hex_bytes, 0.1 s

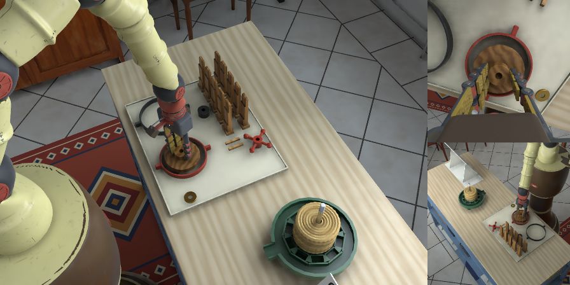R -153 1104 782, 0 100 0, 74 -1 -68, 40. Base. Camera 1163, -4 81 59, 100 5 0

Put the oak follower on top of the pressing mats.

80D8C973E80580180FC69800800800
